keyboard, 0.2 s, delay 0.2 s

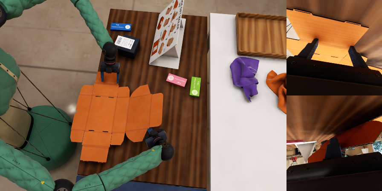R 34 1389 439, -38 58 73, -89 0 -46, 0. L -199 1463 775, -6 86 -50, 99 0 -11, 84. Base. Camera 1480, 0 91 42, 100 0 0

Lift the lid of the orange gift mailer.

R> a30 r34 w3 L> x1 B 0 0 0.1
